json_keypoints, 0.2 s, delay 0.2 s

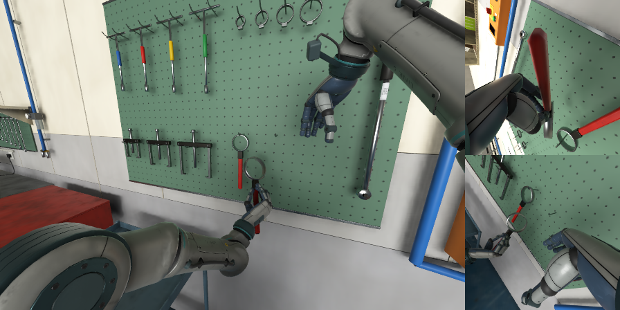R 528 -208 1427, 0 0 -100, 100 0 0, 93, tips 15 -10 122, 21 103 119, 4 105 123, -13 105 119, -28 102 98. L 663 -89 1213, 87 9 48, -2 99 -14, 6, tips 12 -38 120, 25 -63 123, 5 -54 121, -12 -56 120, -27 -57 108. Camera 144 -1 1459, 98 -1 -21, -1 -100 0
{"right": {"points": [527.7, -208.1, 1546.8, 471.3, -208.2, 1426.8, 584.4, -208.1, 1426.9], "thumb": [14.8, -9.8, 122.0], "index": [21.3, 103.4, 119.1], "middle": [3.9, 105.1, 122.9], "ring": [-12.6, 105.4, 119.5], "little": [-28.4, 101.5, 98.4]}, "left": {"points": [558.8, -99.7, 1154.6, 663.0, -76.1, 1210.7, 663.6, -101.9, 1214.4], "thumb": [12.2, -37.5, 119.8], "index": [25.2, -63.0, 122.9], "middle": [4.5, -54.2, 120.6], "ring": [-12.5, -55.6, 119.8], "little": [-27.3, -57.5, 107.5]}}

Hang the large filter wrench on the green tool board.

{"right": {"points": [527.1, -208.4, 1547.1, 470.6, -208.5, 1427.1, 583.7, -208.4, 1427.1], "thumb": [14.8, -9.7, 122.0]}, "left": {"points": [570.6, -135.0, 1205.3, 665.0, -134.4, 1280.1, 662.5, -154.3, 1280.7], "thumb": [23.1, -74.5, 99.4], "index": [20.1, -28.0, 106.9], "middle": [4.3, -44.3, 118.5], "ring": [-12.5, -48.6, 119.9], "little": [-27.3, -51.4, 106.6]}}
